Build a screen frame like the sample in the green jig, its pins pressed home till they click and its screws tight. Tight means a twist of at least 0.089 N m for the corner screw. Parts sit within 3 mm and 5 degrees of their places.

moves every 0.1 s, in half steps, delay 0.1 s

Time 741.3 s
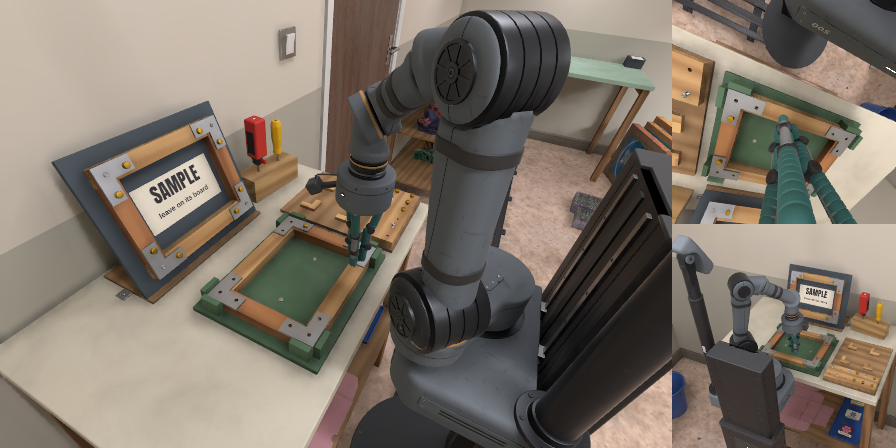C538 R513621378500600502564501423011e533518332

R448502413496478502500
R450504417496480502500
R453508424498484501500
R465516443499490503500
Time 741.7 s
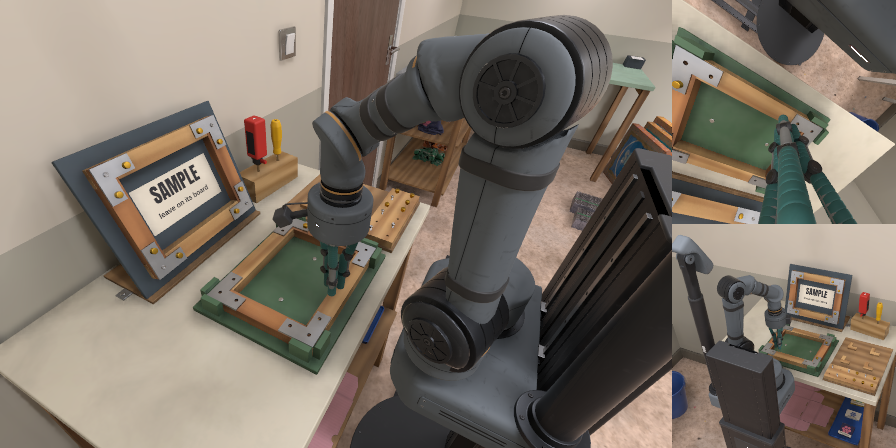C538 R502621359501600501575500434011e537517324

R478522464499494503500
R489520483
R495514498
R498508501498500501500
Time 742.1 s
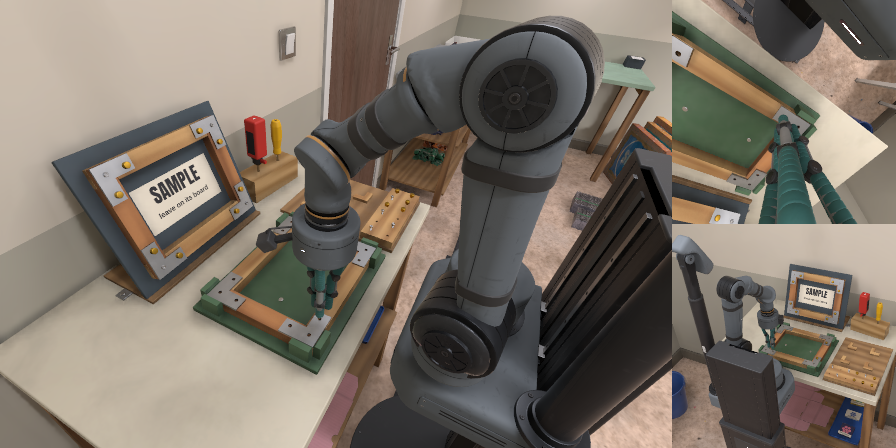C538 R497625352500600501578501437011e536518323

R501504502
hold
R500500500
hold
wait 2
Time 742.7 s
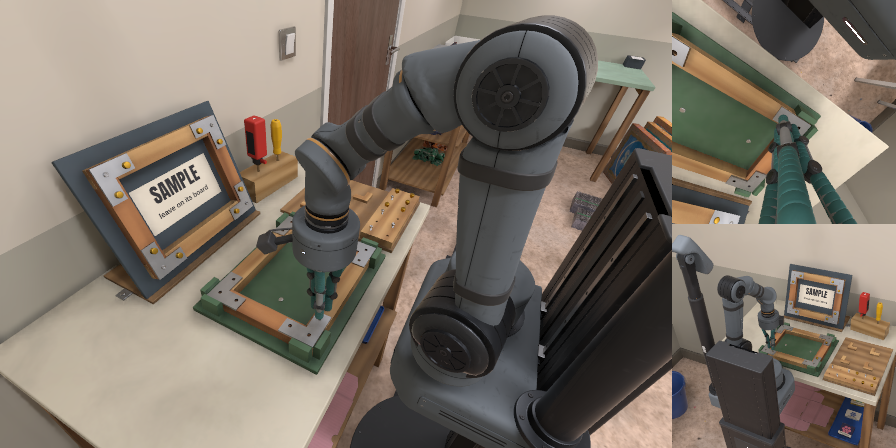C538 R497626352500600500578500437011e536518324

R501502502
R502508504
R501518502
R500524500
R500524500
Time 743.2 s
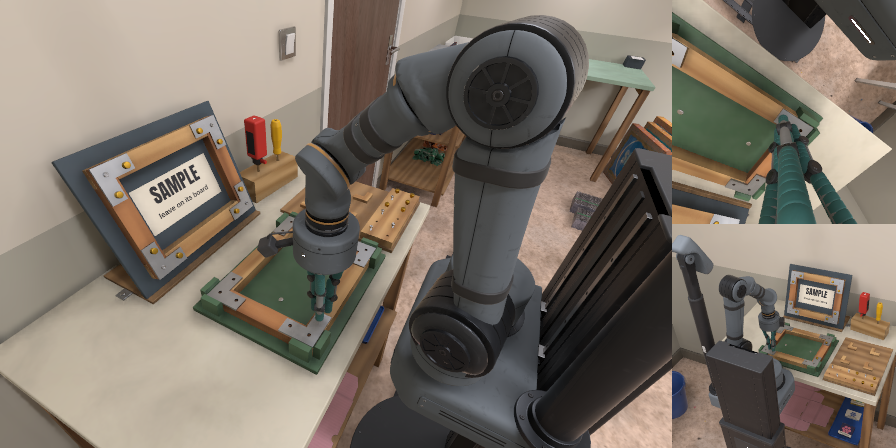C538 R497629353500600500578500438011e534518325

R500524500
R500524500
R500524500e489510511
R500522500e494510507
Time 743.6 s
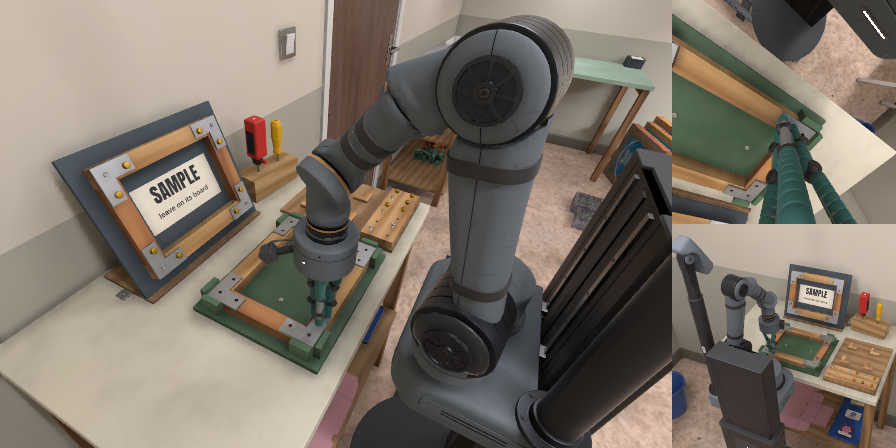C538 R497633353499600500578501437011e532518327

hold
hold
hold
R500510500
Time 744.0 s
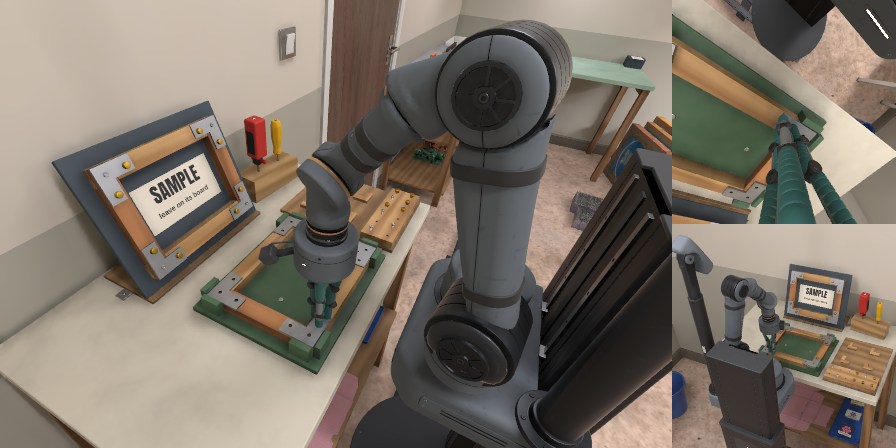C538 R497633353499600500578501437011e532519327

R500506500500500500510
R500506500500500500508
hold
R500504500
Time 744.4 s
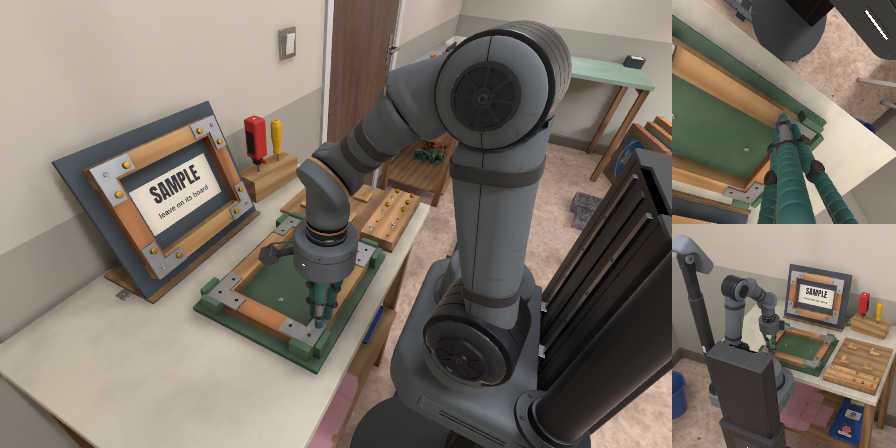C538 R497633353499600500578501437019e532519327

R500502500
R502486504
R505468513
R519462544
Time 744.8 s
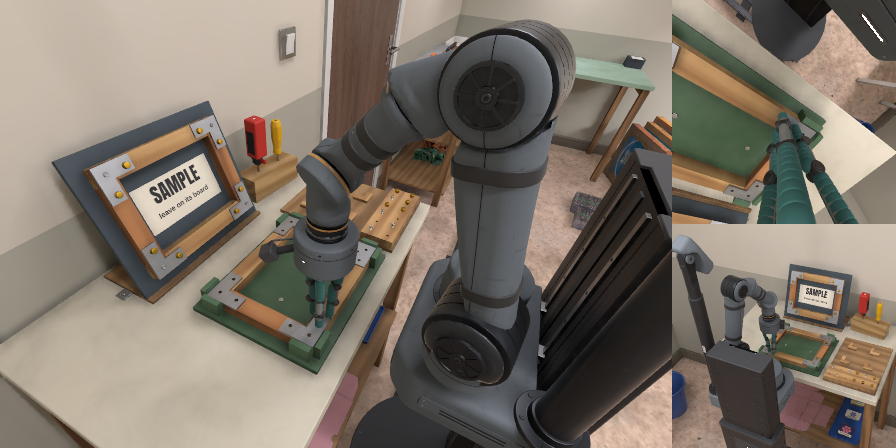C538 R498631353499600500578501437019e533519326

R533468573
R540482590499500498500
R542494595
R543500597
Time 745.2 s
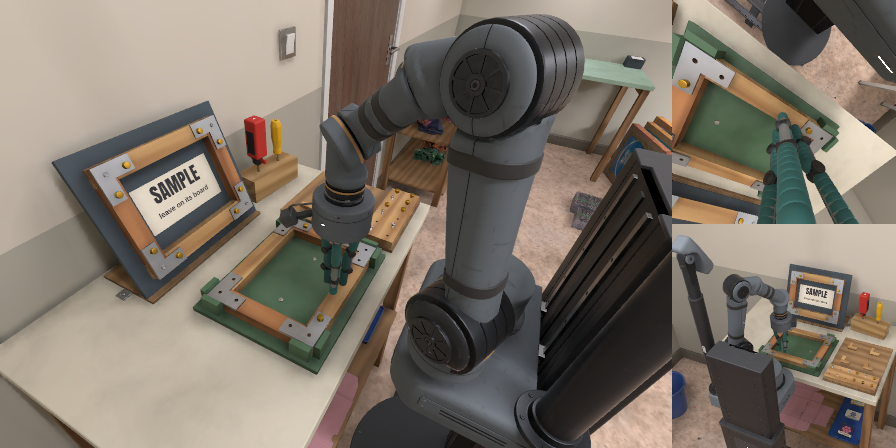C538 R505625370499600500578501437019e534518329

R543500597
R543498597
R542500595
R544500594
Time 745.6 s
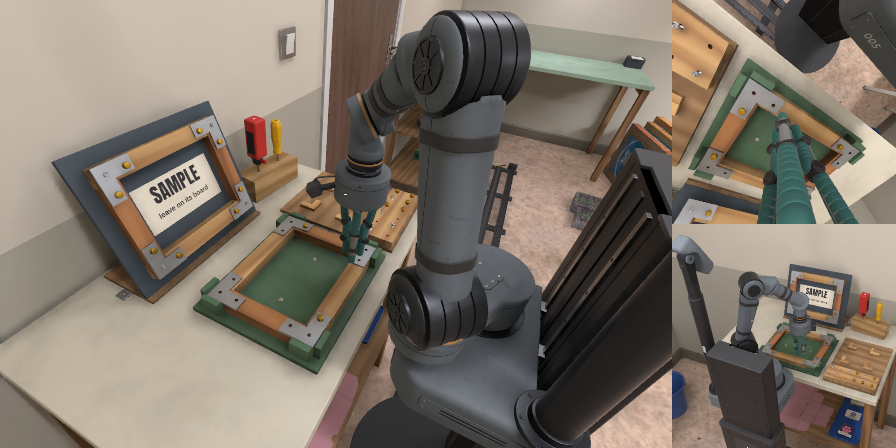C538 R515625391499600499578500437019e530519342

R545500596
R543500597
R542500595
R542500595e507524573
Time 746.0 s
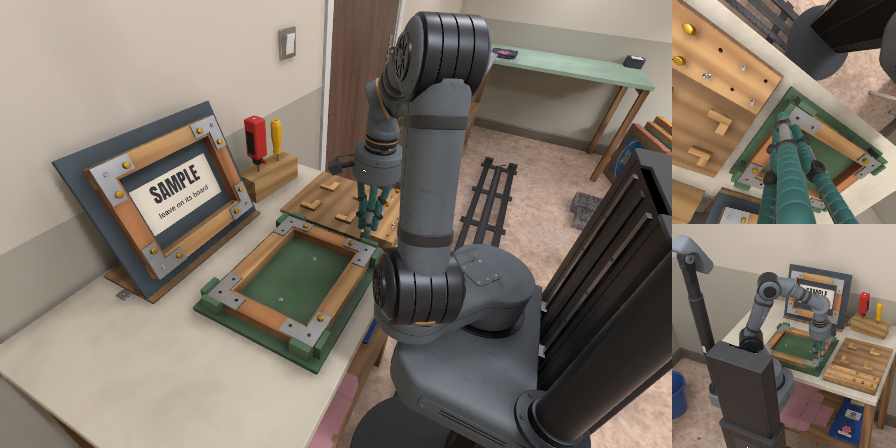C538 R524625413500600499578500438019e528522359

R542500595
R544500594
R542500595
R540504591
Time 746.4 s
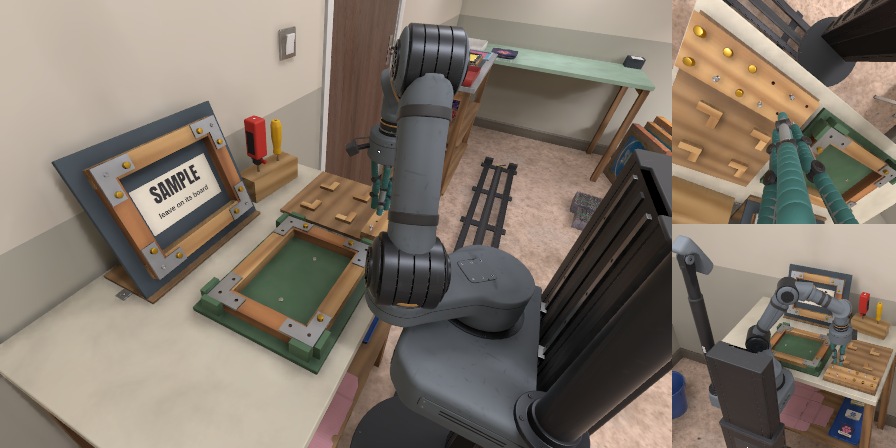C538 R534624434500600499578500437019e530528378

R537508584
R528516562
R516520539
R508518518
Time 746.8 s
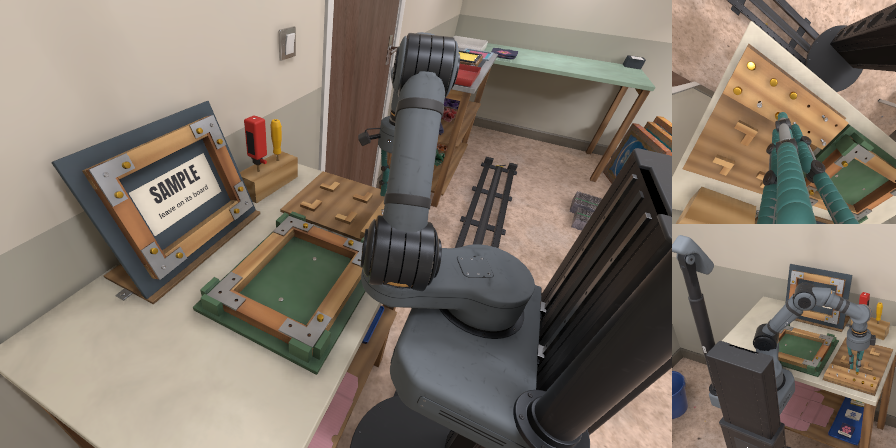C538 R541627450500600499578499437019e533533394

R502514506
R499510498
hold
R500500500
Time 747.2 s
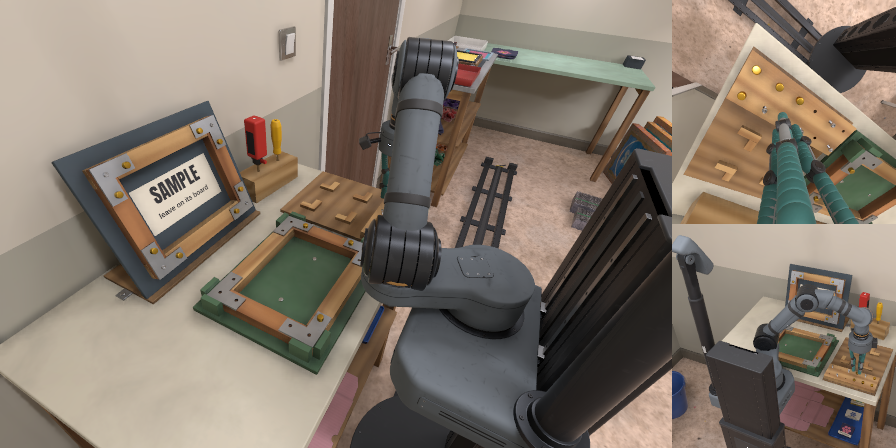C538 R542630451500600500578500438019e534535397

hold
hold
hold
R498510501
R499520503
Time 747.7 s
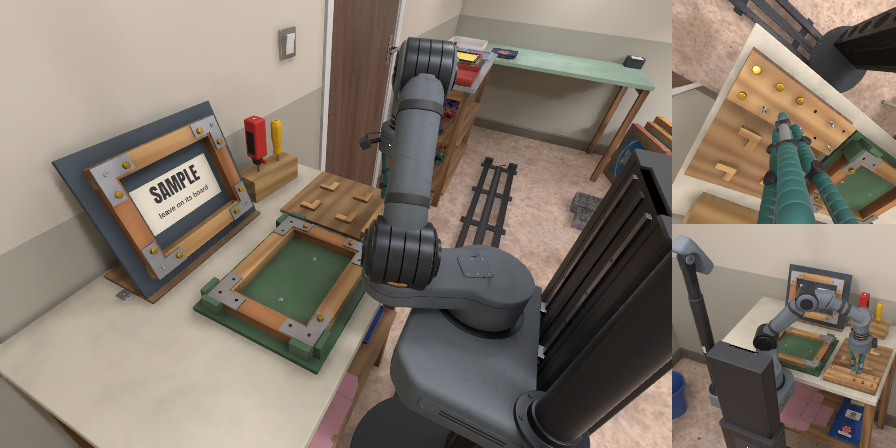C538 R542630451500600500578500437019e534535397

R501520502
R502516499500500500481
R500508500
R500504500
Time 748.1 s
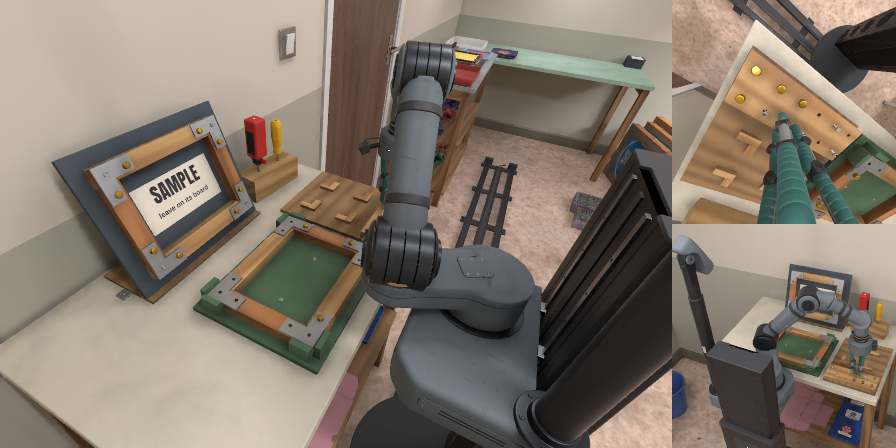C538 R542634452500600500578500437018e534537398

hold
R500502500
hold
hold
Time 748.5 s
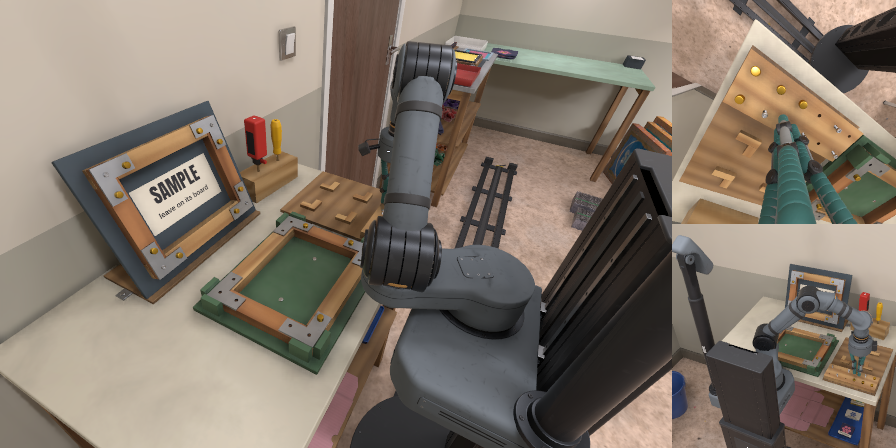C538 R542634452500600500578500437011e534537398

R500482500
R497462497
R483446485
R465442469
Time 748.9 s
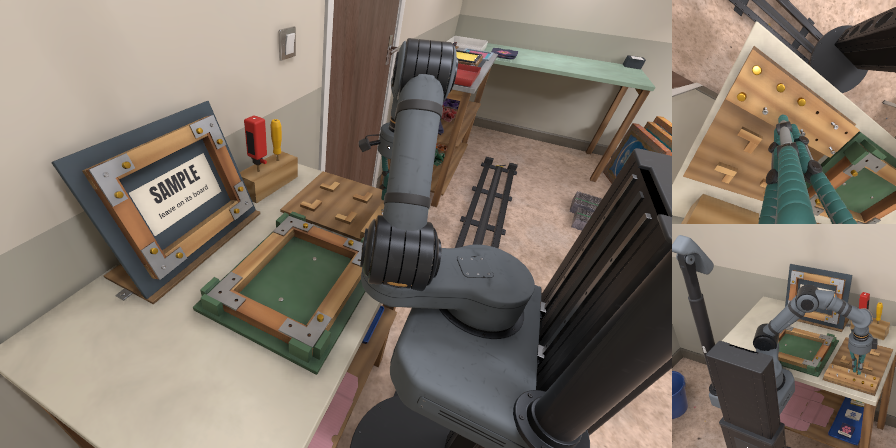C538 R542630452500600500578500437011e534535397

R441458451
R424478437
R417490431
R419496430
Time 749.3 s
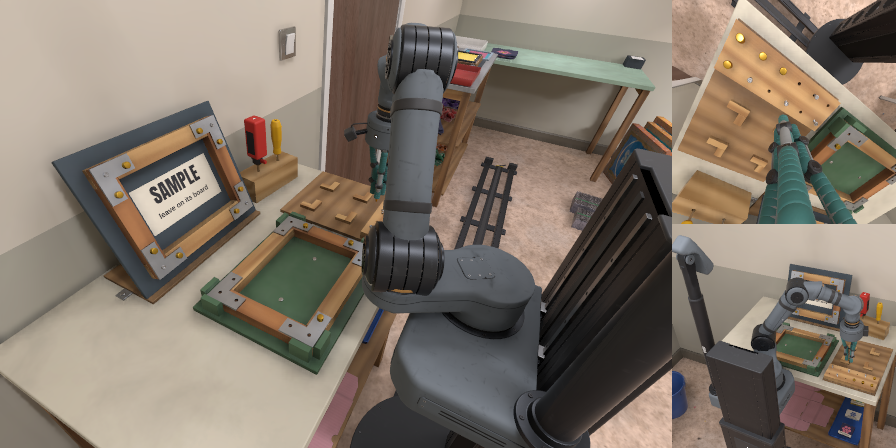C538 R529621441500600501578500437011e528529385

R419500430e476494438
R417500431
R416500429
R417500431
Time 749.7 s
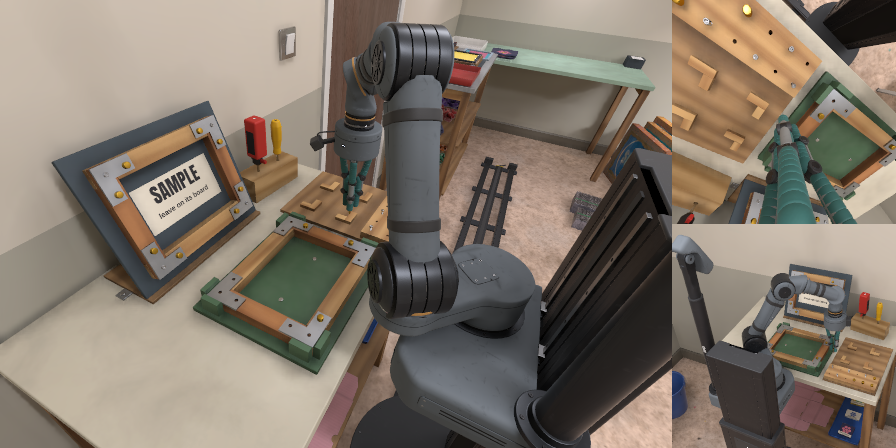C538 R511620426500600501578500437011e522527371

R417500431
R419500430
R417500431
R417500431
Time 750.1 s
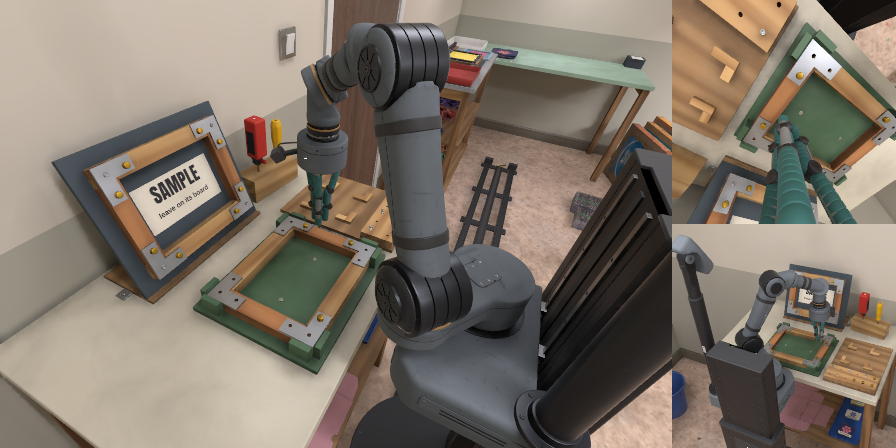C538 R493620410500600501578500437011e517525361

R417500431
R417500431499498503500
R417500431
R417502431
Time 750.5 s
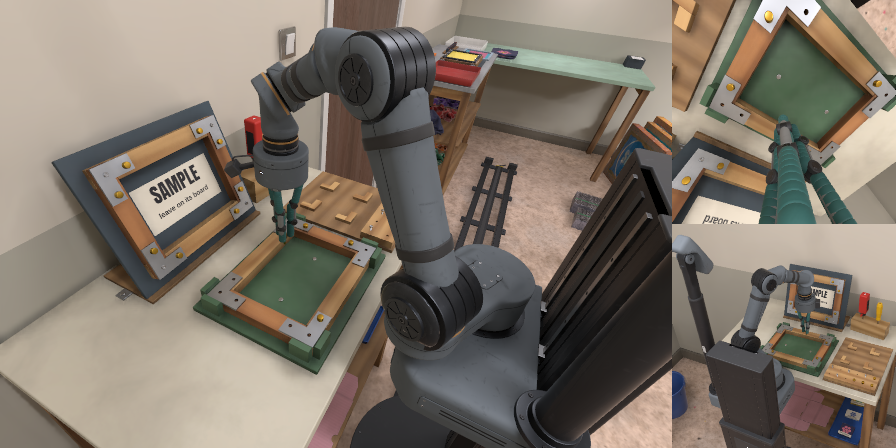C538 R474620395500600500578500438011e511526353

R419504432
R426508438e463522479
R444516454e473526481
R464522472e477518492
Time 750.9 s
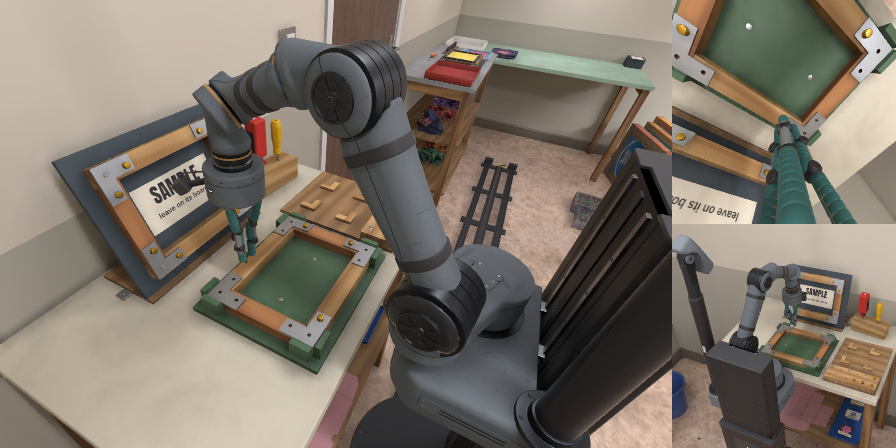C538 R456621379500600500578500438011e503530348

R484520487
R497514497
R501506502
R500504500
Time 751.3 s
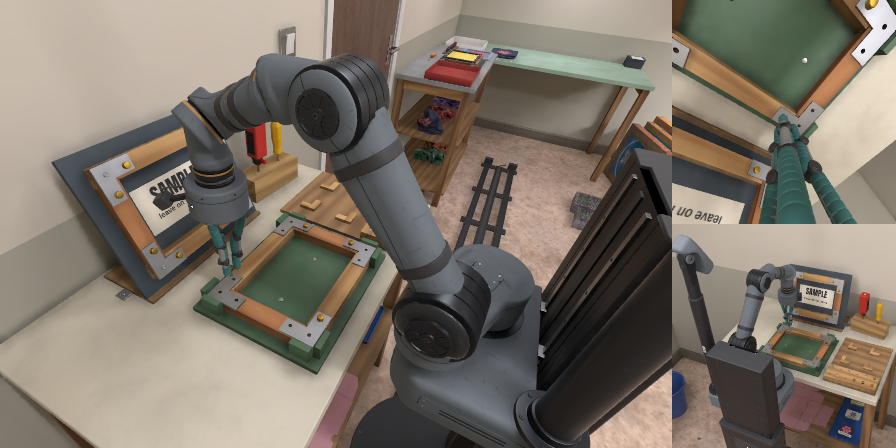C538 R451625375499600500578500438011e499532347

R500502500
hold
hold
R501502502
R503508503
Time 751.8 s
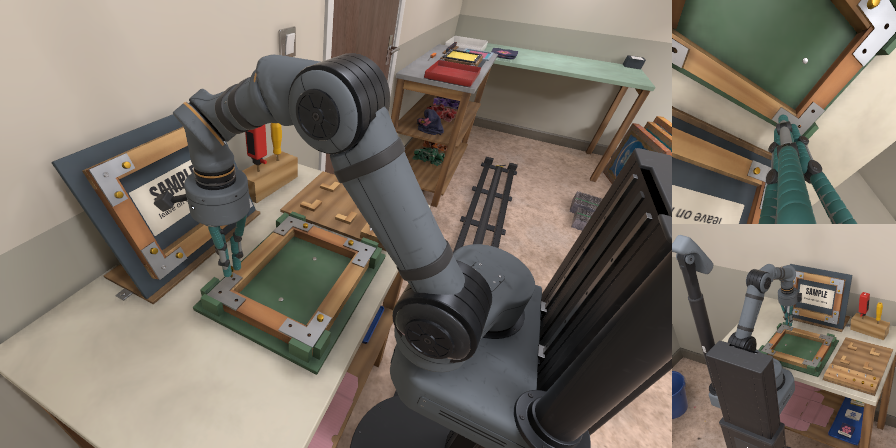C538 R451626375499600500579501438011e499532347

R503518503
R501526502
R500528500
R500524500
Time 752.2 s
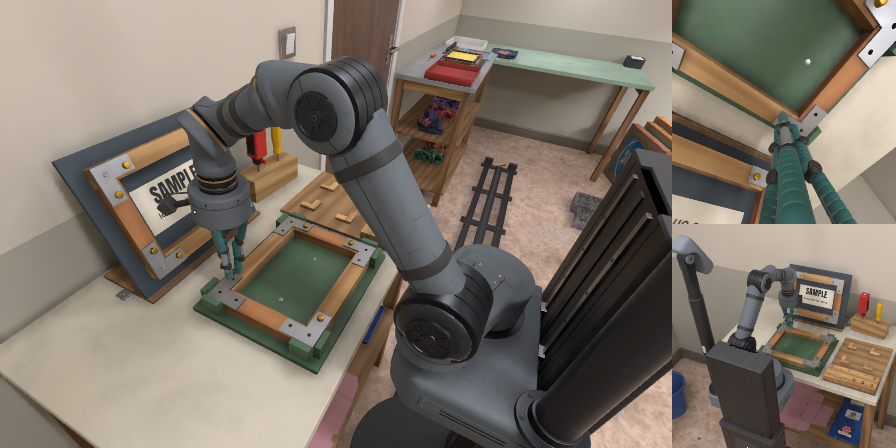C538 R452629376499600500579500438011e499533348

R500522500
R500526500
R500524500
hold
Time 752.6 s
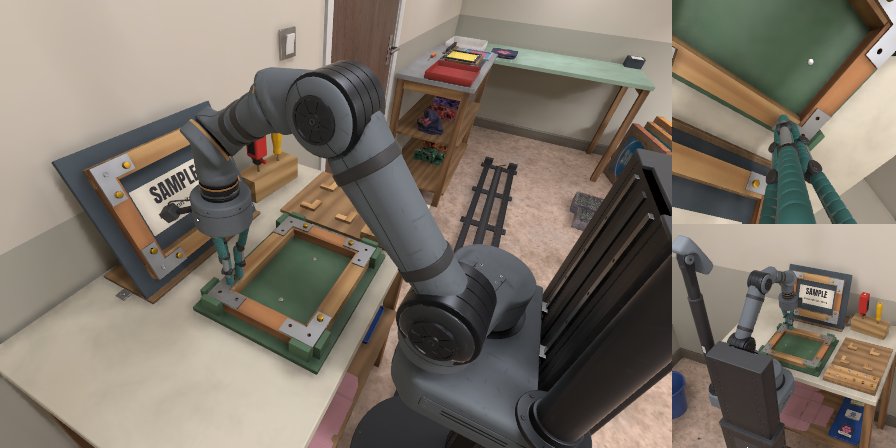C538 R452633376499600500578501438011e498534348

hold
R500512500
R500506500499500498510
R500506500499500498508
R500504500
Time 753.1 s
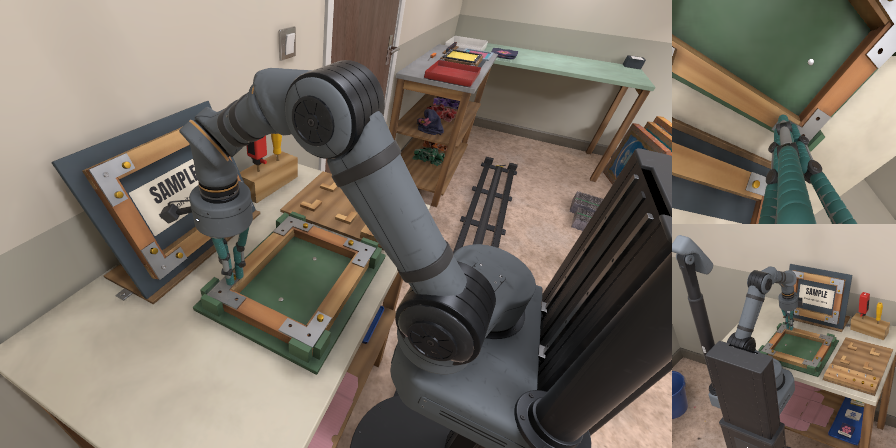C538 R452633376499600500578501438012e498535348

hold
R502502499
R503486501
R510470504
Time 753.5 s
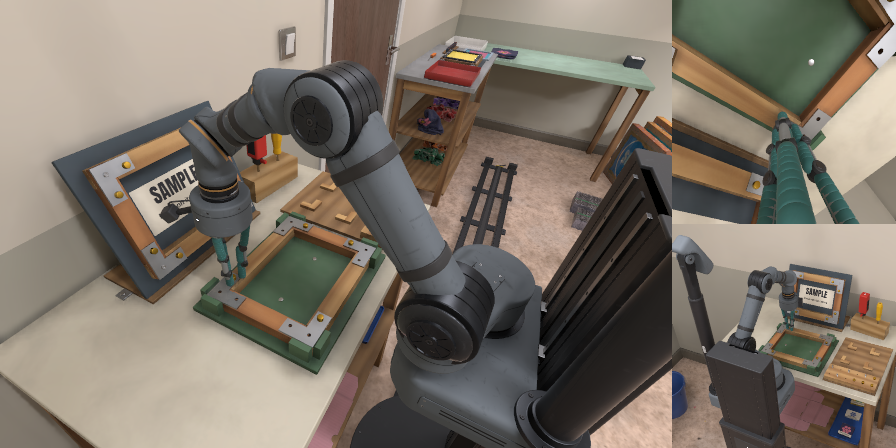C538 R452633376499600500578501438020e498535348

R535464522
R562468539
R577480550
R583492554
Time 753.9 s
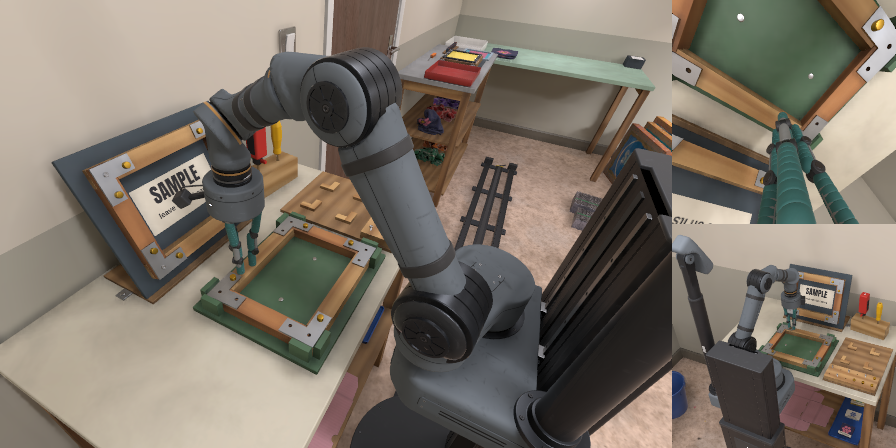C538 R459626381499600500579501438019e504530348

R583496554
R583498554
R583500554501500497500
R583500552
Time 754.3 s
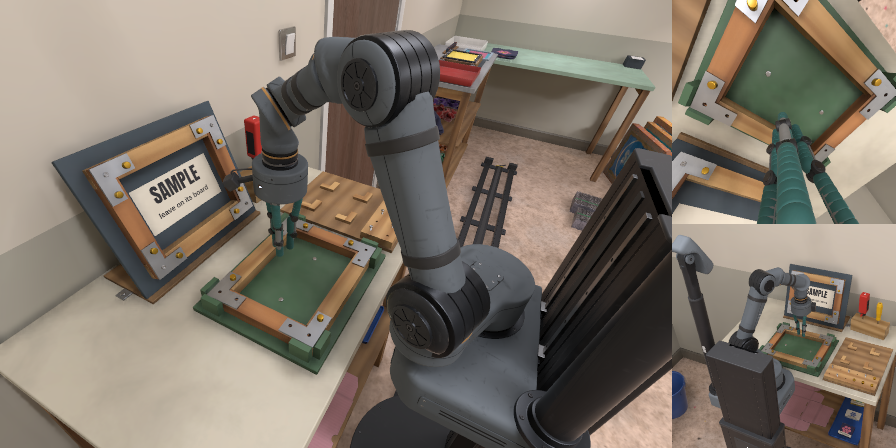C538 R478625393499600500578501438019e513526352

R583498552
R585498553
R585500553e528506525
R584500556e525504529
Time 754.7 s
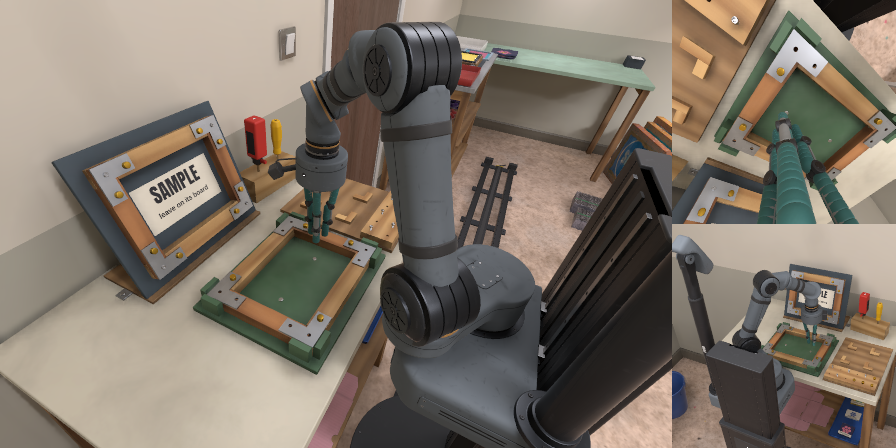C538 R497624404499600500579501438019e520524357

R583498554e521502535
R581500555
R580504551
R573508545
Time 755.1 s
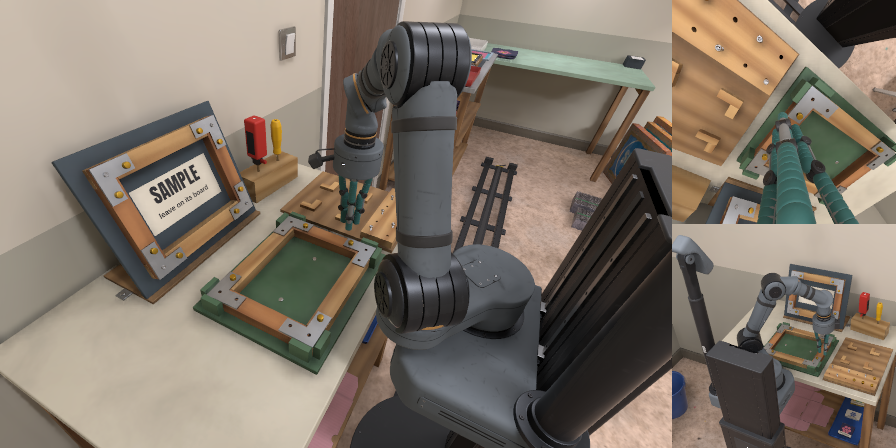C538 R515624417499600500579501438019e525525364

R553516534
R533520523
R515518509
R505514502
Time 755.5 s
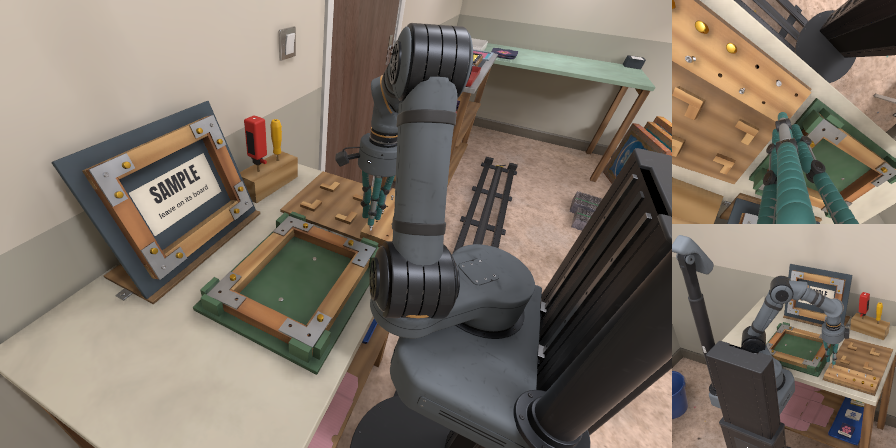C538 R528627424500600500579500438019e529527372

R499508498
R497504499
hold
R500500500
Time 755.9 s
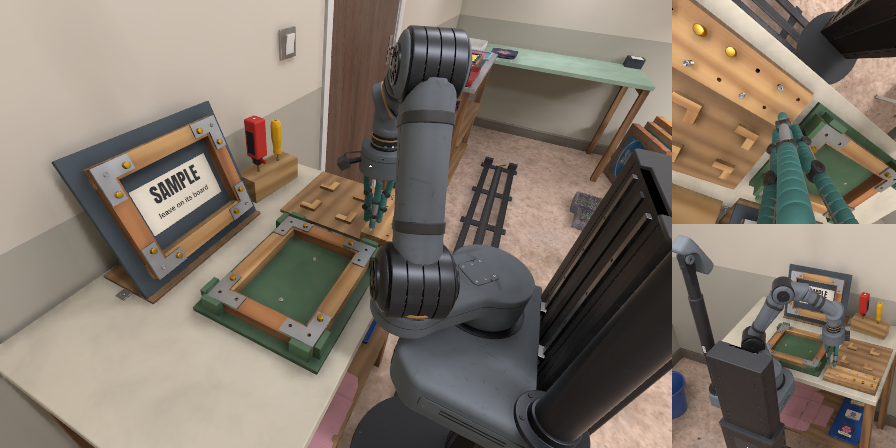C538 R528630425500600500579500438019e529528373

hold
hold
R501510502
R499518503
R499520503
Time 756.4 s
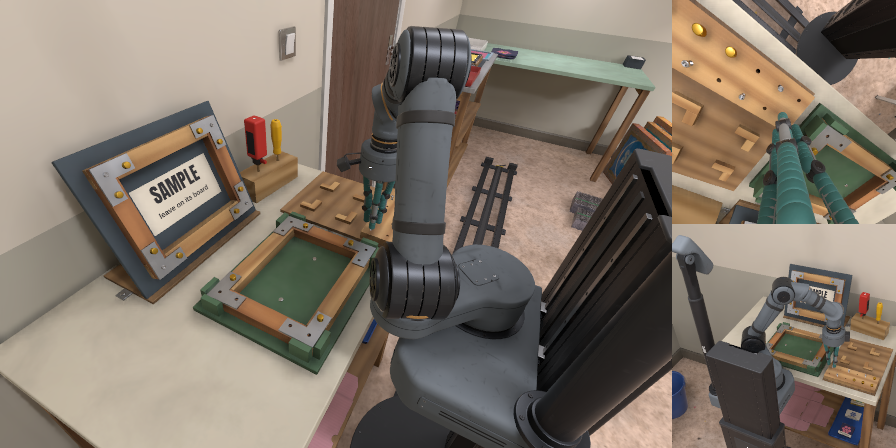C538 R528631425500600500579500438019e529528373

R500514500500500500487
R500508500
R500504500
hold
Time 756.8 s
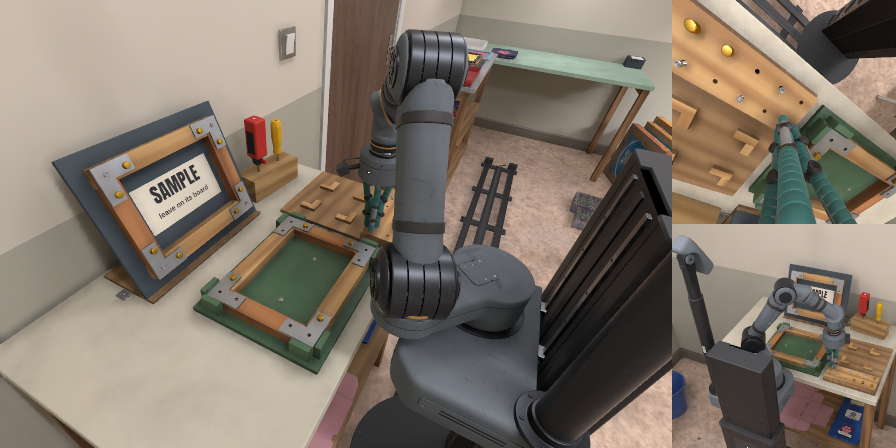C538 R528634425500600500579500438009e529529375

hold
R500486500
R499468498500500500497
R500452494
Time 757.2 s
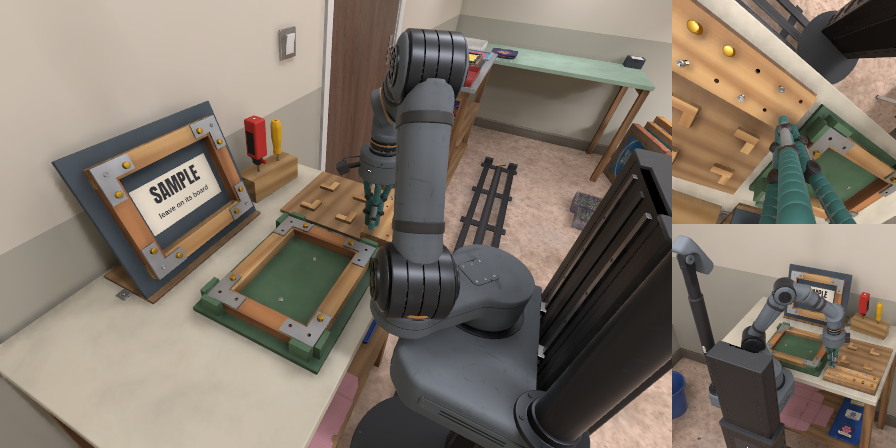C538 R528631425500600500579500438008e529529374

R497446482
R490454454
R483470429500498500500
R481488419
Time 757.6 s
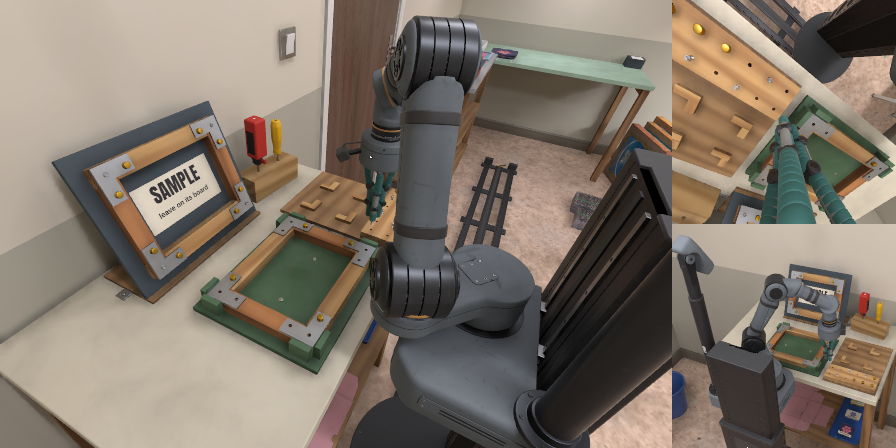C538 R526621418500600501579501438008e529524366

R484504424
R488516446
R493522468
R496520486
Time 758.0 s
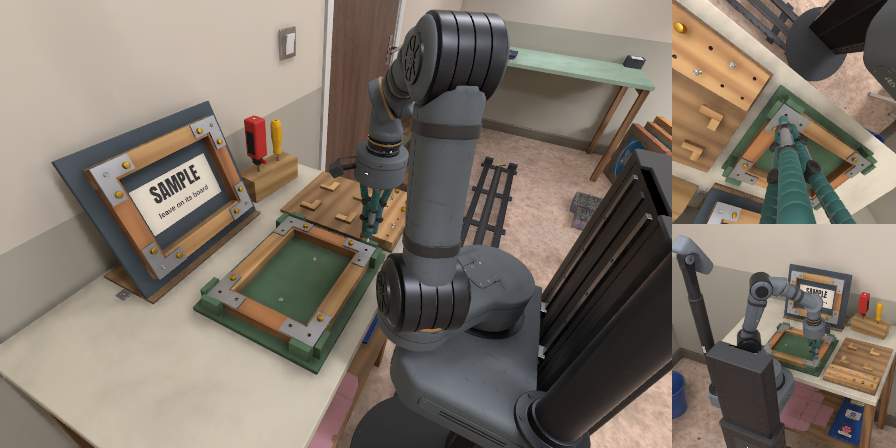C538 R523623404500600501579501439008e529521352

R498516496
R500510500
hold
hold
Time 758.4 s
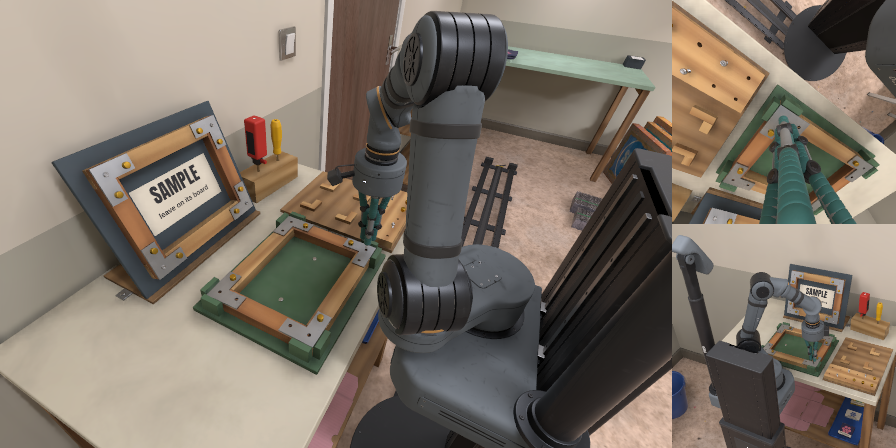C538 R523626403500600501579500439008e529521352

R500500500
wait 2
R501504502
R502506504
R501510502
R500516500
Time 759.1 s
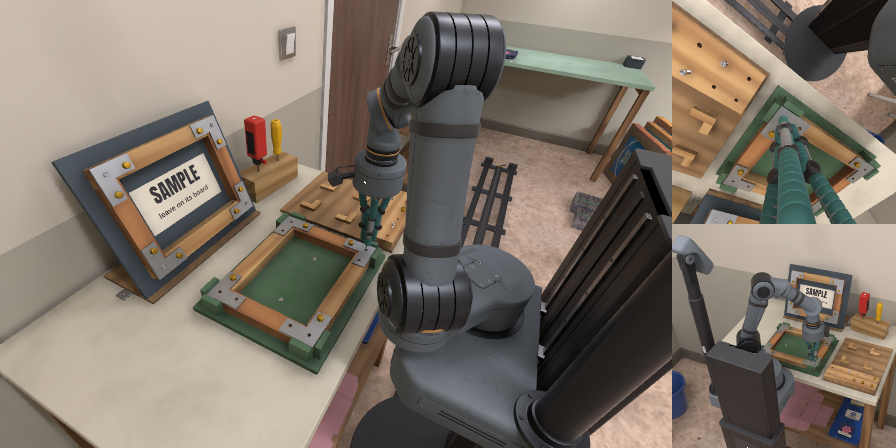C538 R523627403500600501579500439008e529521353

R500518500
R500516500e505508507
R500514500
R500510500
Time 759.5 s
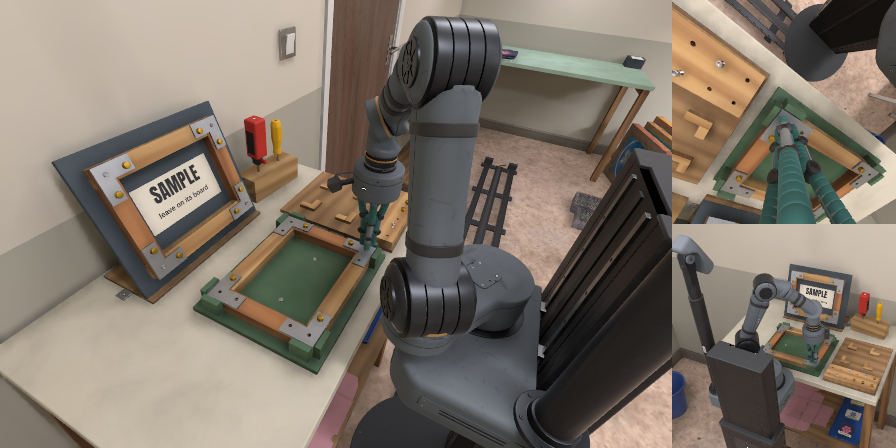C538 R523630403500600500579500439008e530522355

R500506500
hold
hold
R500500500500500500510
hold
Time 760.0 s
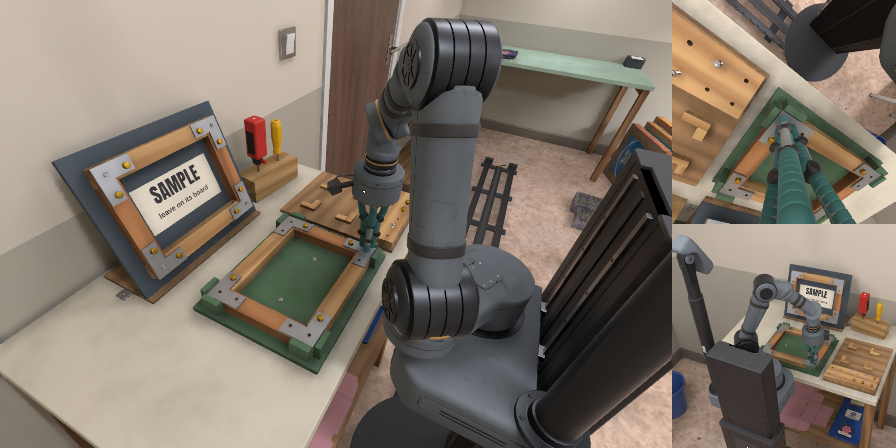C538 R523631403500600501579501439008e530523355

hold
hold
hold
hold
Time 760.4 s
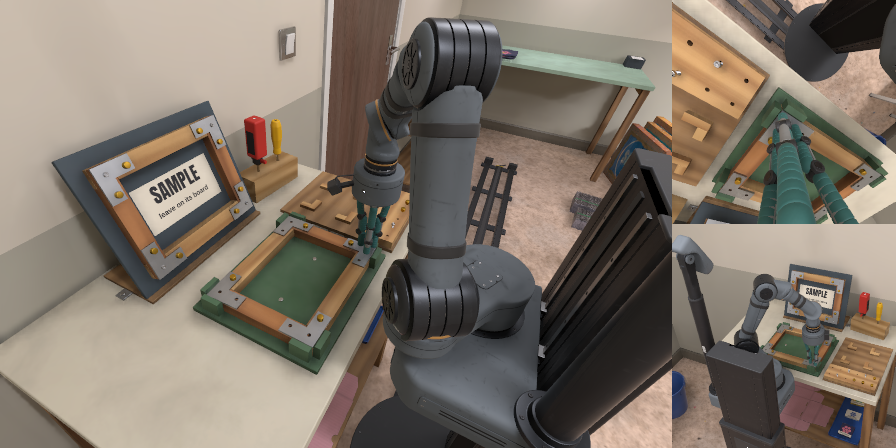C538 R523631403500600501579500439018e530523355

R501492502
R502480506
R507472523500500500503
R516474550500500500503
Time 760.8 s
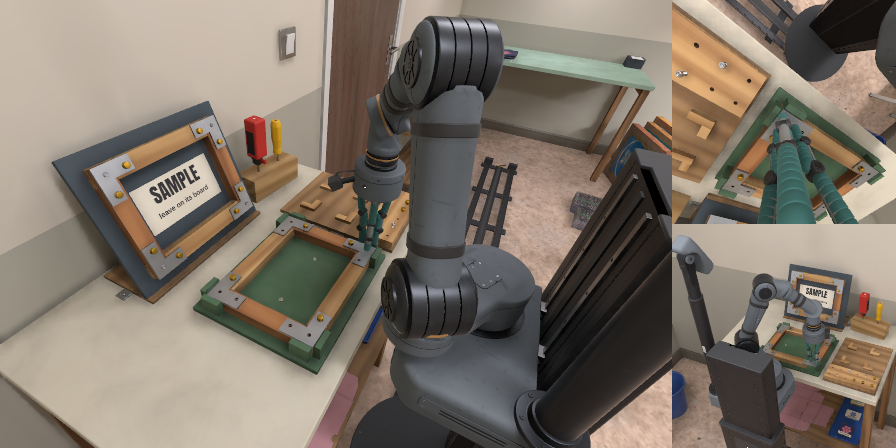C538 R524628404500600501579501439018e530522355

R526482572
R530492583
R530496587
R530498587
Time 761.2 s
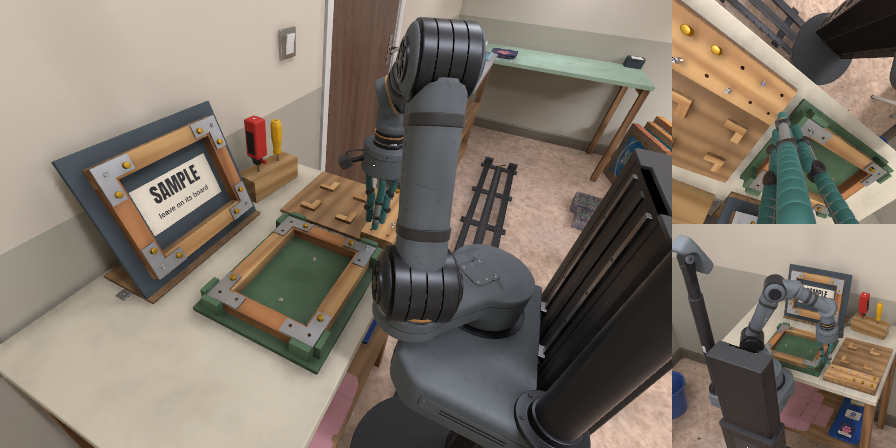C538 R529625420500600500579500439021e530524365

R530502583
R529506579
R523510564
R516516543
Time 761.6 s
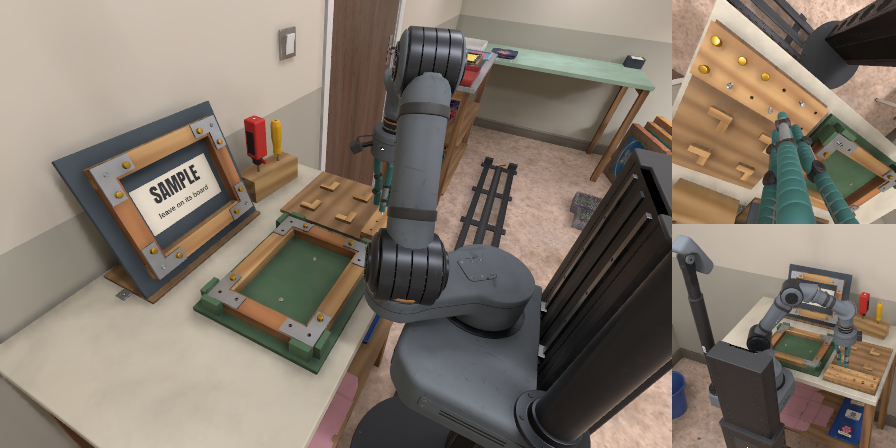C538 R536625438500600500579500439021e531529382

R507518521
R501516508
R501512502
hold
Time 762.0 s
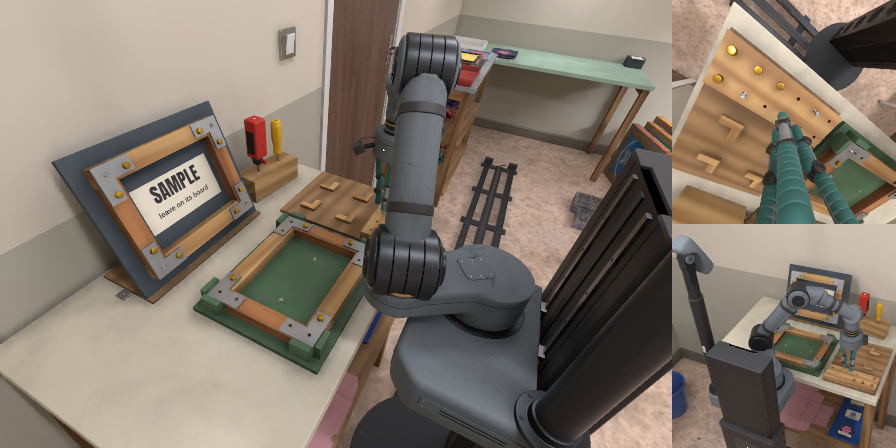C538 R537629443500600500579500439021e532532388

R499502498
hold
hold
hold
R500510500e503514501
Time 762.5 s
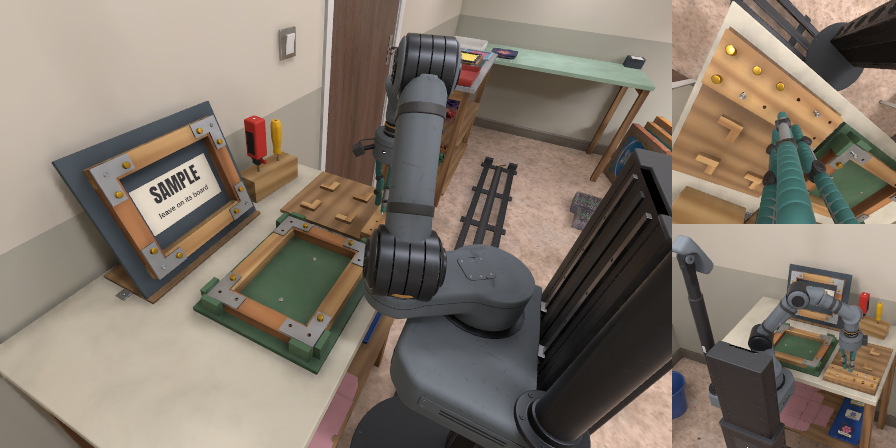C538 R537630442500600501579500439021e532532388

R499518503e502514504
R499518503
R501514502500500500485
R499510498
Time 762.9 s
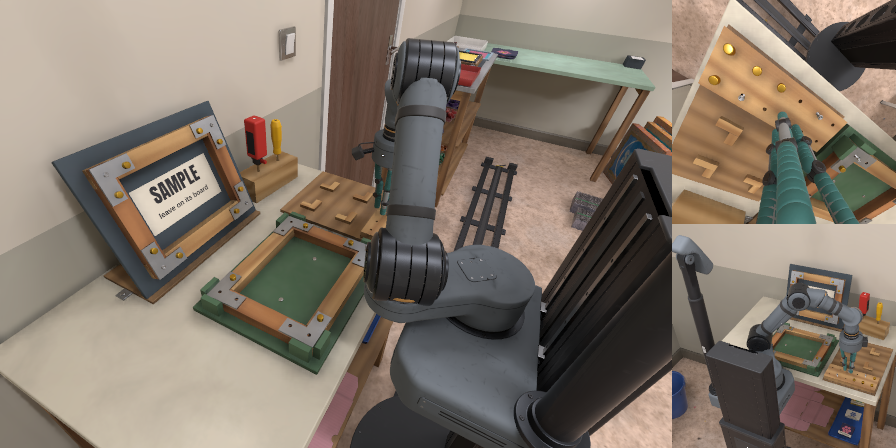C538 R537632443500600501579500439021e532534389

hold
hold
R501500502
hold
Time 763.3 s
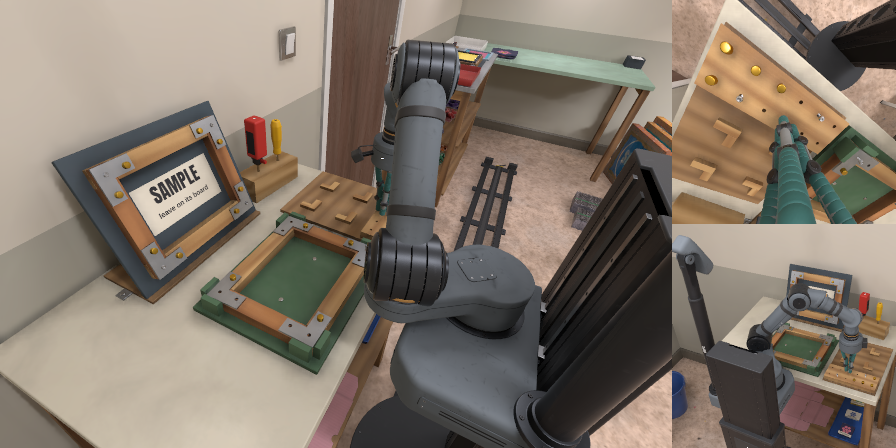C538 R537634443500600501579500439008e532535389

hold
R500484500
R497464499
R485450495
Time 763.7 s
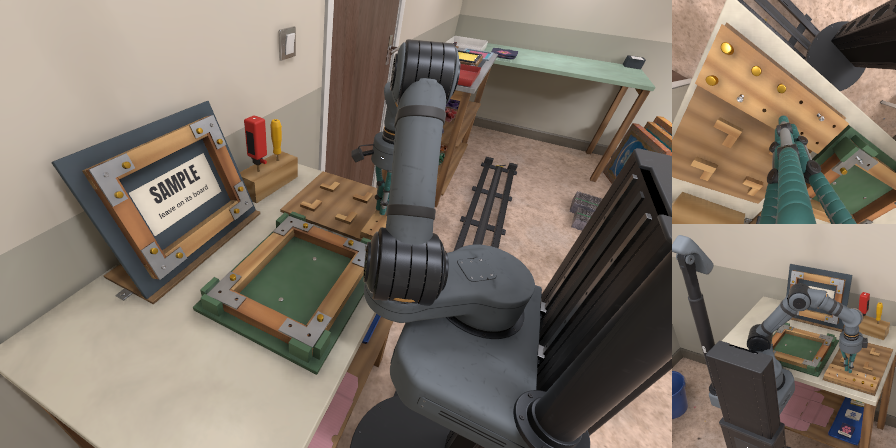C538 R537632443500600501579500439008e532534389

R466444491
R438456482
R416474476
R404490473
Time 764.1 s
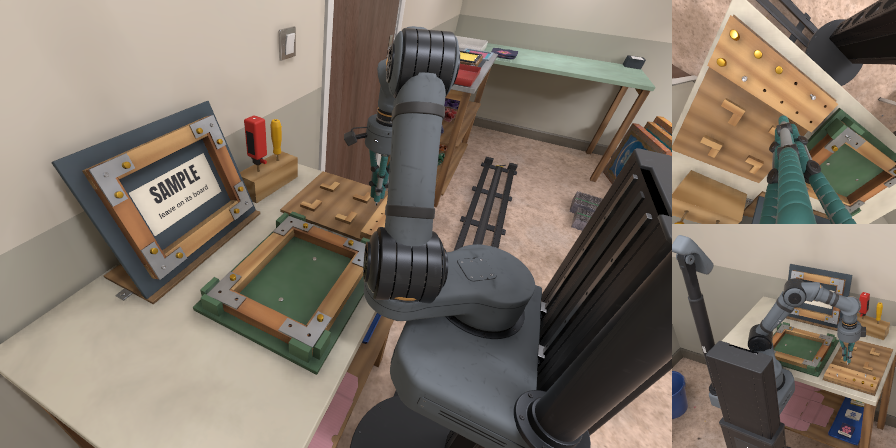C538 R529622441500600501579501439008e528530384

R404498473
R401500472
R404500473
R404500473
